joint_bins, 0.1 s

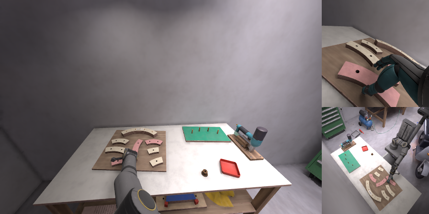R joints 107 -53 129 87 77 18 -9, 547 364 42, 9 37 -92, 100 0 9, 62, tips 13 2 105, 18 76 106, 3 76 105. Torso joints 467. Base. Camera 31 153 671, 90 -6 -44, -7 -100 0

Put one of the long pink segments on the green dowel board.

127 126 127 128 132 128 125 180 128 130 128 128 127 128 128 126 128 128 128 128 128
